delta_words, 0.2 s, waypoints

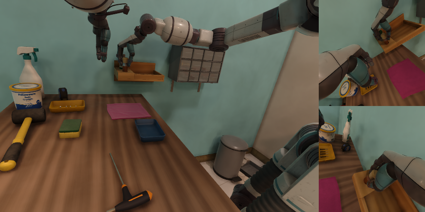R -188 130 1004, -1 100 0, -91 0 42, 21, tips 22 35 153, 30 79 154, 6 74 154. L -245 82 772, 1 100 1, 36 0 -93, 44, tips 21 -26 153, 30 -90 155, 5 -90 155. Base. Camera 356, 4 35 93, 99 -11 0

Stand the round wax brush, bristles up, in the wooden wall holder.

R down 6 close 15t503522494i499482494m501495498 L right 0 close 1t500501500i500500500m500500500 B500500500
